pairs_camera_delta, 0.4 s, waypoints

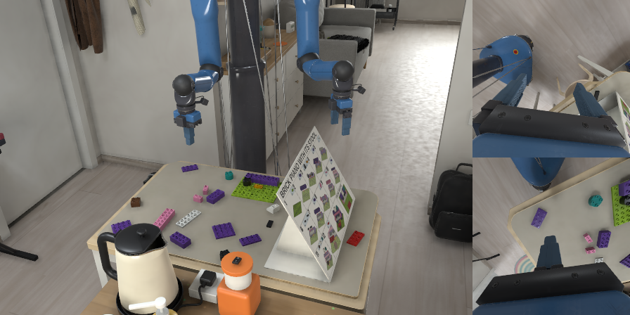R -174 -63 1734, 5 87 49, 83 24 -51, 0. L 401 -120 1770, 6 87 49, 22 46 -86, 94. Base. Camera 938, -6 -87 -49

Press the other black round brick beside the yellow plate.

R: position x=+0 y=-1 z=+0 rotation rx=+0.0 ry=+0.0 rz=+0.0 | L: position x=+0 y=+0 z=+0 | base forward=+26 left=-4 turn_left=+5.6
